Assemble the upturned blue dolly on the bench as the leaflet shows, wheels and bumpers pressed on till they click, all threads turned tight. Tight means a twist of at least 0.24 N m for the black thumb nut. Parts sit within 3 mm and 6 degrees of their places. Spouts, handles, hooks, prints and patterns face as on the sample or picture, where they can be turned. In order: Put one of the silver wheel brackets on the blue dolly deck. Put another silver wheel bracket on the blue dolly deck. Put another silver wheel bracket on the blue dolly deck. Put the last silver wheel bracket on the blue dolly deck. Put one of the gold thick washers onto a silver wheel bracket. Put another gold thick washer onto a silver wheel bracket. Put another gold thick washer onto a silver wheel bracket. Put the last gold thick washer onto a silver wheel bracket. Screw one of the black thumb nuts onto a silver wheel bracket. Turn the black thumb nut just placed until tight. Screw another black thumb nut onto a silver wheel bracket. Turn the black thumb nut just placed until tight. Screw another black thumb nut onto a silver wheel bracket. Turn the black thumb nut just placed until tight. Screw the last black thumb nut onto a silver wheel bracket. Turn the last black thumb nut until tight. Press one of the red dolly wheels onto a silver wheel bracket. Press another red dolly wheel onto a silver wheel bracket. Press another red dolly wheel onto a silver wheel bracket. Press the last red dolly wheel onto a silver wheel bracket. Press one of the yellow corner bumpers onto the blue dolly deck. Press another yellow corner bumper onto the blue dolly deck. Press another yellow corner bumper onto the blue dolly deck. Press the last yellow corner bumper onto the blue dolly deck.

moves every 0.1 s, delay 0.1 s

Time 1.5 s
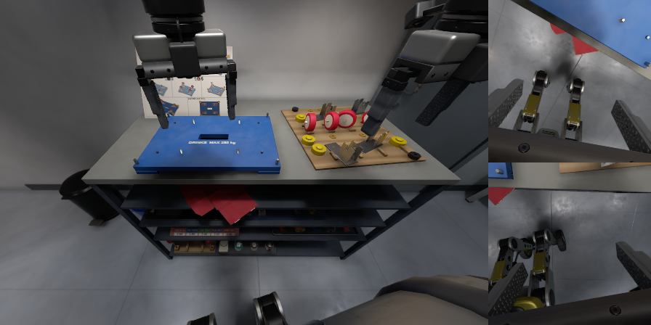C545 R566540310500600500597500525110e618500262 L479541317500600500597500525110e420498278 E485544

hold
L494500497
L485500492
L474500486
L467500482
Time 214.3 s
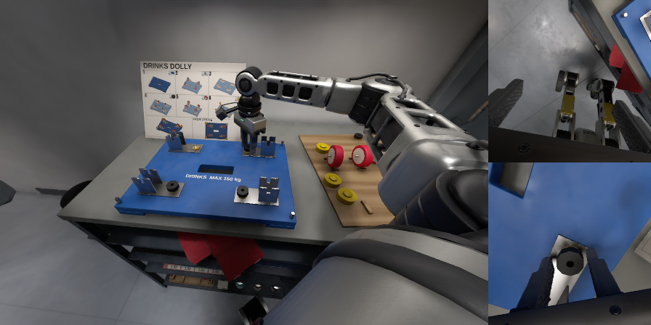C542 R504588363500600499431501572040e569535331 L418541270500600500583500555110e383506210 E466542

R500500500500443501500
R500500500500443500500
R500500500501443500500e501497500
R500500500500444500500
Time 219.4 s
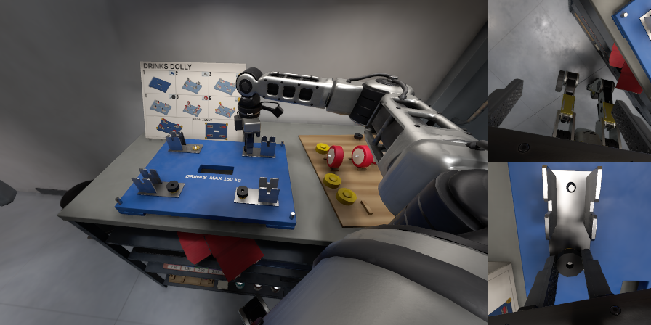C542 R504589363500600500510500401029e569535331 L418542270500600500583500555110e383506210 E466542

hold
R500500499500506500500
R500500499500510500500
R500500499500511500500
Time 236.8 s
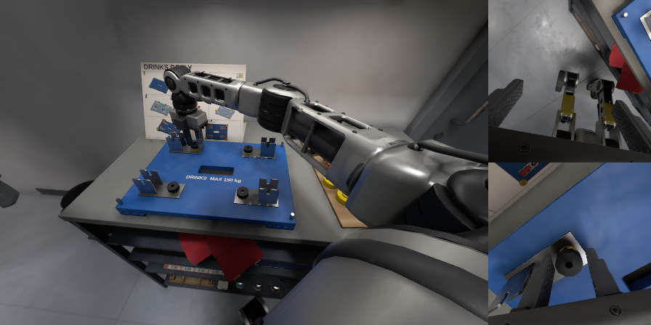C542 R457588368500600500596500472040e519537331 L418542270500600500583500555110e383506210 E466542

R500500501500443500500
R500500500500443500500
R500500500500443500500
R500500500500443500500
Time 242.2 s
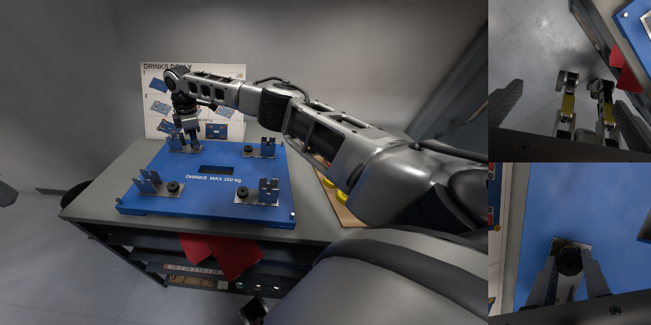C542 R457588368500600500527500404028e519537331 L418542270500600500583500555110e383506210 E466542

R500500500500513500500
hold
R500500500500496500500
R500500500500477500500
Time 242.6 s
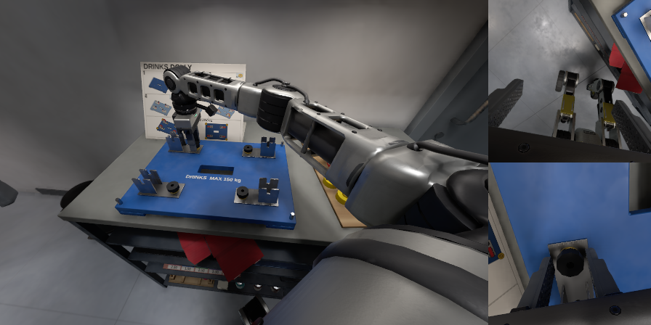C542 R457588368500600500497500400039e518538331 L418542270500600500583500555110e383506210 E466542

R500500500500456500500
R500500499500445500500e501497501
R500500500500443500500
R500499500499443500500
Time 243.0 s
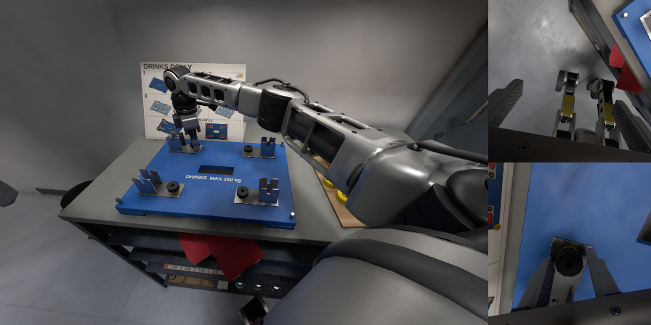C542 R457588368500600500548500412039e519537331 L418542270500600500583500555110e383506210 E466542

R500500500499444500500
R500500500500444500500e502497500
R501500501500443500500
R500500501500443500500
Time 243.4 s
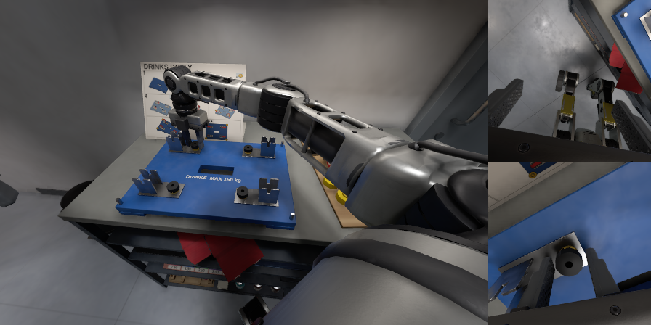C542 R457588368500600500597500476039e519537331 L418542270500600500583500555110e383506210 E466542

R500501500500443500500
R500500500500443500500
R500500500500443500500e501498500
R500500500500443500500
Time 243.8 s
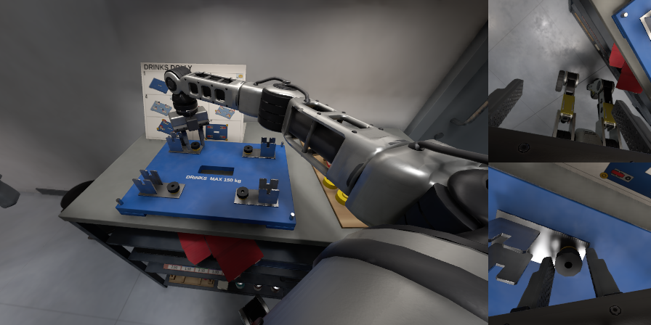C542 R457589368500600500583500556039e519537331 L418543270500600500583500555110e383506210 E466542

R500500500500444500500
R500500500500444500500
R500500500500443500500e500498500
R499500500500443500500
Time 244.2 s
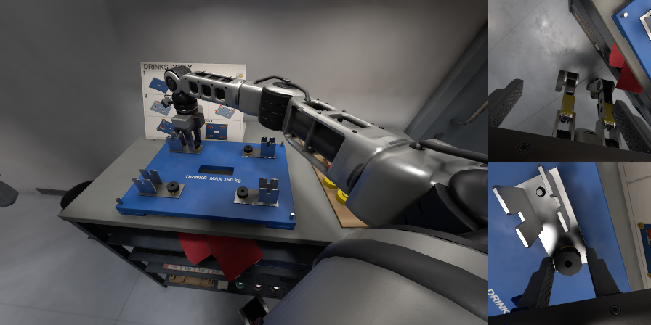C542 R457588368500600500504500600039e519536331 L418542270500600500583500555110e383506210 E466542

R499500500500443500500
R500500500500443500500
R500500500500443500500e501497500
R500500500500444500500
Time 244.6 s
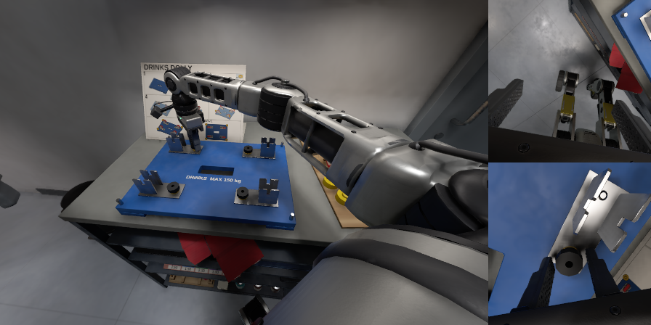C542 R457589368500600500429500570039e519536331 L418543270500600500583500555110e383506210 E466542

R500500500500444500500
R500499500500443500500
R500500500500443500500
R500500500500443500500e501497500
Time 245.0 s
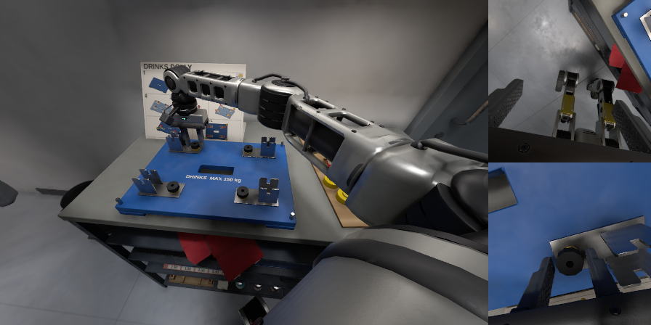C542 R457588368500600500400500495039e518536331 L418542270500600500583500555110e383506210 E466542

R500500500500447500500
R500500500500467501500
R500501499500488501500
R500500500500498500500
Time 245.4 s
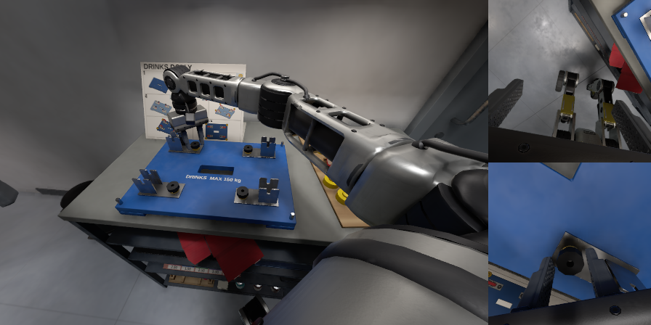C542 R457588368500600500421500439039e519535331 L418542270500600500583500555110e383506210 E466542

R500500500500500500460
R499500500500500500500
hold
R500500500
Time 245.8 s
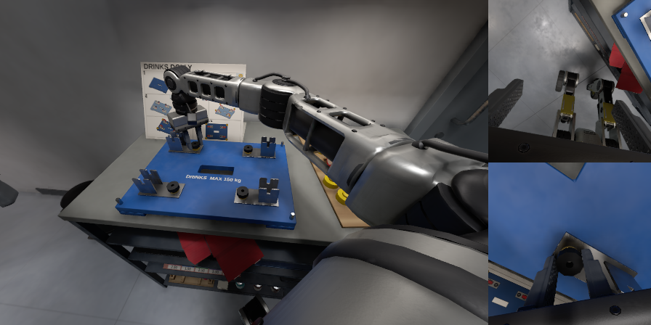C542 R457588368500600500421500438030e519535331 L418542270500600500583500555110e383506210 E466542

hold
hold
R500500500500523500500
R500500500500546500500
R500500501500556500500e499499500
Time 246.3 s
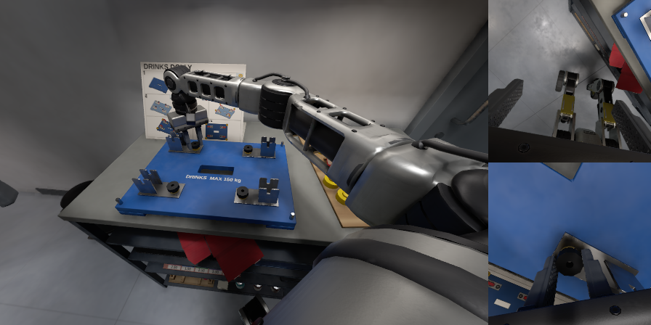C542 R457588368500600500414500448030e519535331 L418542270500600500583500555110e383506210 E466542

R500500501500557500500
R500500501500557500500
R500500501500557500500
R500500501500557500500e500499500
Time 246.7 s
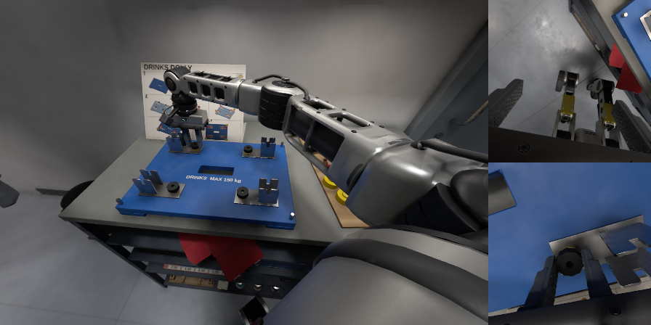C542 R457589368500600500404500528030e519536331 L418542270500600500583500555110e383506210 E466542

R500500501500557500500
R501500501500557500500
R501500501500557500500
R501500501500557500500e501500500
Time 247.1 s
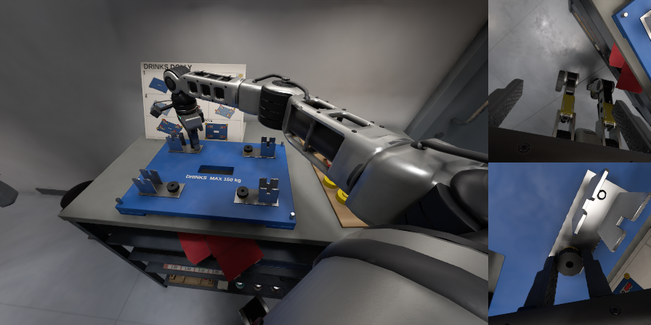C542 R457588368500600500465500594030e519536331 L418542270500600500583500555110e383506210 E466542

R501500501500557500500
R501500501500557500500
R501500501500557500500e501500500
R501500501500557500500
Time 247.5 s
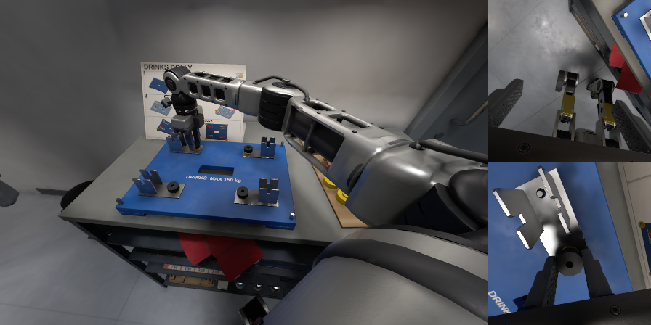C542 R457589368500600500546500589030e519536331 L418542270500600500583500555110e383506210 E466542

R501500501500557500500
R501500501500557500500
R501500501500557500500e501499500
R501500500500557500500
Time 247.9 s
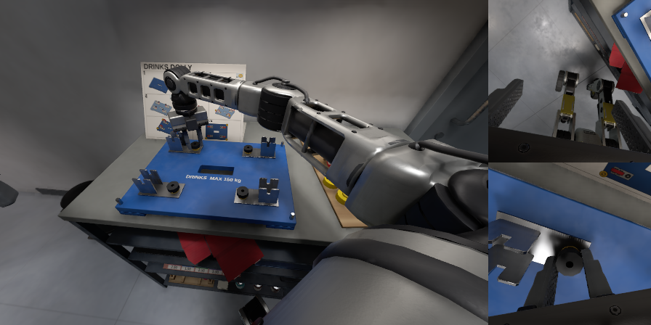C542 R457588368500600500597500525030e518537331 L418542270500600500583500555110e383506210 E466542

R501500500500557500500
R501500500500557500500
R501500500500557500500e502500500
R501500500500557500500
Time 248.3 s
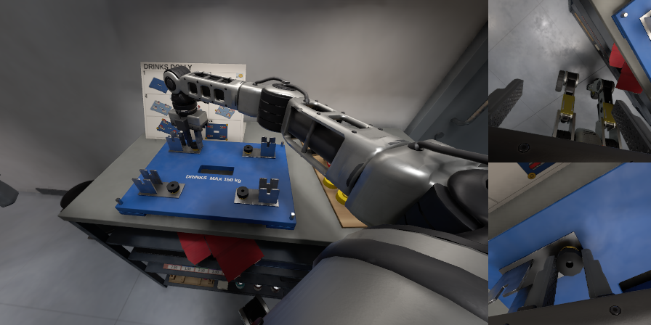C542 R457588368500600500589500455030e519537331 L418542270500600500583500555110e383506210 E466542

R501500500500557500500
R501500500500557500500
R501500500500553500510e502500500
R501500500500533500500
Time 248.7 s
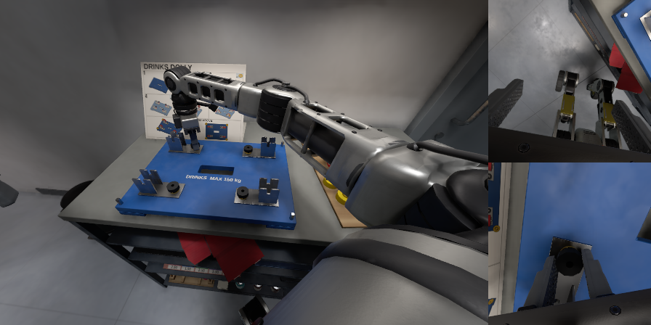C542 R457589368500600500516500401031e519538331 L418542270500600500583500555110e383506210 E466542

R500500500500512500500
R499501500500502500500
R499500500500496500500
R500500500500477500500
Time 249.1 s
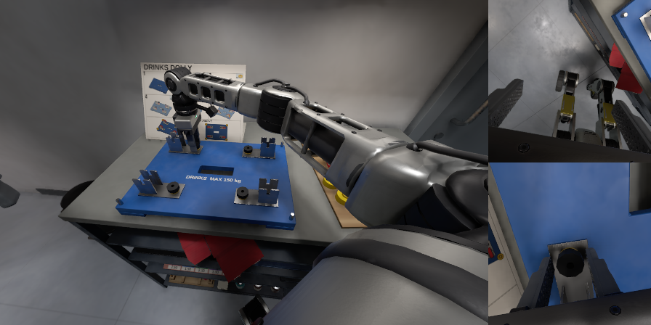C542 R457589368500600500496500400040e518538331 L418543270500600500583500555110e383506210 E466542

R500500500500456500500
R500500500500445500500
R500500500500443500500e502498500
R500500500500443500500
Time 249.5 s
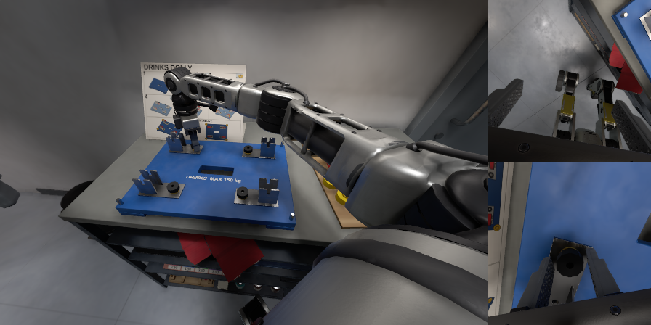C542 R457589368500600500548500412040e518538331 L418543270500600500583500555110e383506210 E466542

R500500500500444500500
R500500500500444500500
R501500500500443500500e502497501
R501500500500443500500
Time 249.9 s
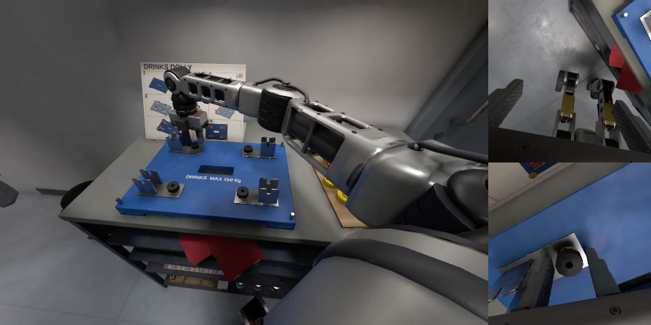C542 R457589368500600500599500486040e519537331 L418542270500600500583500555110e383506210 E466542

R500499500500443500500
R499500500499443500500
R499500500500443500500e499497500
R500501500500444500500
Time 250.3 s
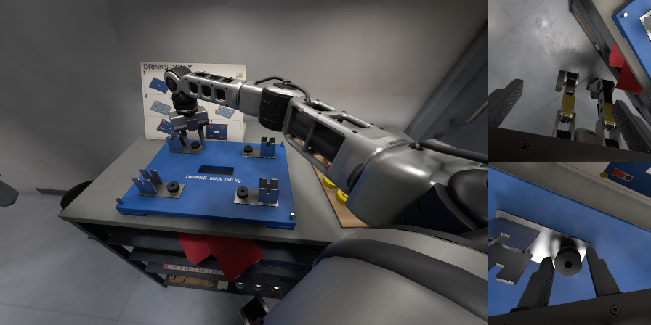C542 R457589368500600500577500564040e519536331 L418542270500600500583500555110e383506210 E466542

R501500501500444500500
R500500500500443500500
R499500500500443500500
R500500500500443500500e499498500
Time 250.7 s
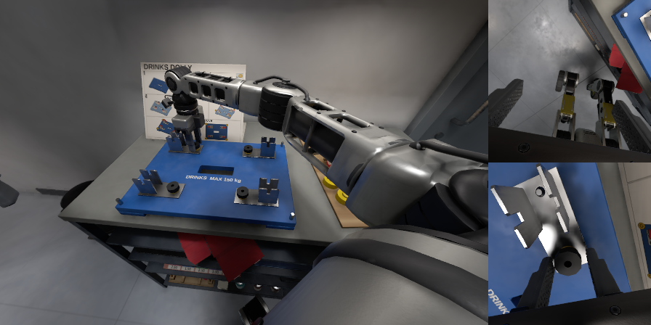C542 R457589368500600500504500600040e519537331 L418542270500600500583500555110e383506210 E466542

R500500500500443500500
R500500500501443500500
R499500500500444500500
R500500500500444500500e501498500
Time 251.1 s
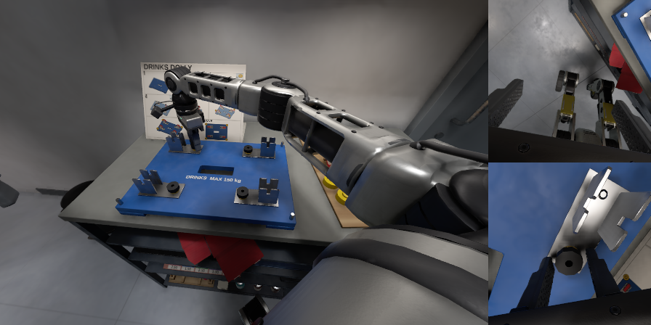C542 R457589368500600500429500570040e518536331 L418542270500600500583500555110e383506210 E466542

R500500500500443500500
R500500500500443500500
R500500500500443500500
R500500500500443500500e502497500
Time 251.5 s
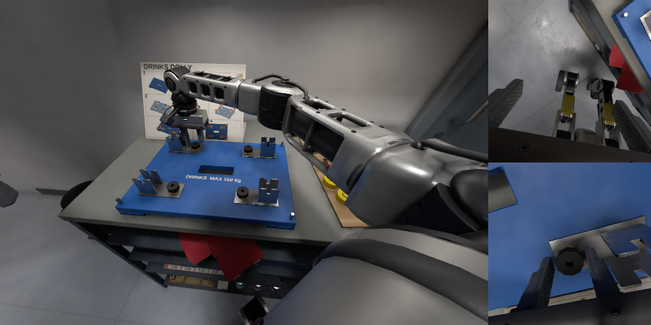C542 R457589368500600500400500495040e518536331 L418542270500600500583500555110e383506210 E466542

R500500500500447500500
R500499500500467500500
R500500499500488500500
R500500500500498500500
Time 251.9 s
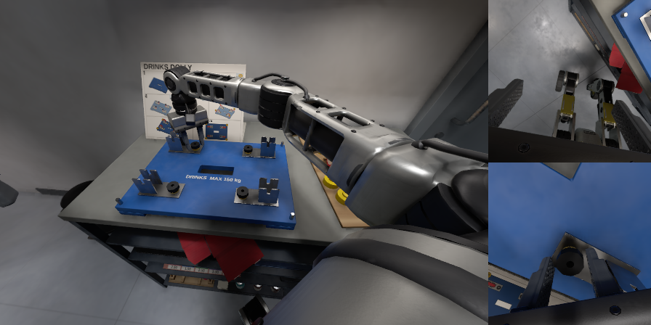C542 R457589368500600500420500440040e518535331 L418542270500600500583500555110e383506210 E466542

R500500500500500500460
hold
hold
hold
